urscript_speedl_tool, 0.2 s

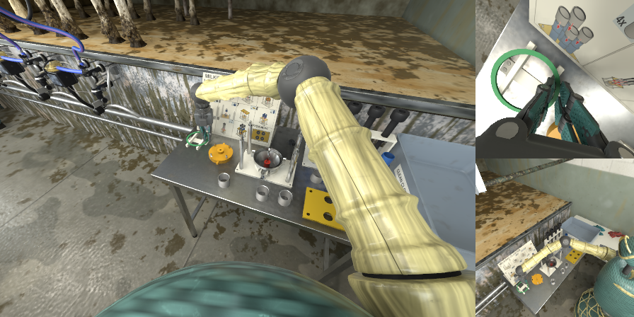R -158 589 741, 0 100 0, 100 0 3, 12. Camera 623, 0 71 70, 100 0 0

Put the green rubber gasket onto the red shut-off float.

speedl(in_tool([0.000, 0.000, -0.013, 0.00, 0.00, 0.00]), a=5)
rq_move(237)
